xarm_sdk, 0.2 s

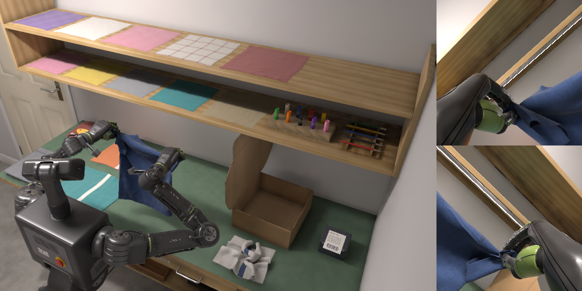R 489 -157 431, 73 -1 -68, 67 14 73, 0, tips 16 43 122, 21 57 126, 4 54 124, -13 51 122, -28 53 110. L 485 155 463, 74 -1 -67, -66 13 -74, 0, tips 15 -41 123, 21 -56 126, 4 -56 125, -13 -50 121, -28 -53 109. Base. Camera -524 -896 1384, 72 38 -58, 47 -88 0
right.set_servo_cartesian([489.1, -156.8, 431.4, 133.1, 6.1, 95.2])
right.set_gripper_position(0)
right.move_thumb(15.6, 43.3, 122.1)
right.move_index(20.8, 57.0, 125.5)
right.move_middle(3.7, 54.2, 123.8)
right.move_ring(-12.7, 51.0, 122.0)
right.move_little(-27.6, 53.1, 109.6)
left.set_servo_cartesian([484.6, 155.2, 463.1, -132.2, 5.1, -95.6])
left.set_gripper_position(0)
left.move_thumb(15.3, -41.1, 122.9)
left.move_index(20.7, -55.9, 125.8)
left.move_middle(3.9, -56.2, 124.6)
left.move_ring(-12.6, -50.1, 121.4)
left.move_little(-28.0, -52.9, 109.2)
base.move(0.0, 0.0, 0.0)

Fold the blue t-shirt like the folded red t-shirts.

right.set_servo_cartesian([489.3, -157.1, 431.7, 133.1, 6.1, 95.2])
right.move_thumb(16.9, 53.8, 117.9)
right.move_index(20.2, 47.6, 122.2)
right.move_middle(3.8, 52.4, 123.0)
right.move_ring(-12.7, 50.9, 122.0)
left.set_servo_cartesian([484.6, 155.4, 463.1, -132.1, 5.1, -95.6])
left.move_thumb(16.5, -53.3, 117.9)
left.move_index(20.3, -46.2, 121.4)
left.move_middle(4.1, -52.5, 122.9)
left.move_little(-27.9, -52.8, 109.2)
base.move(-0.1, 0.0, 0.0)
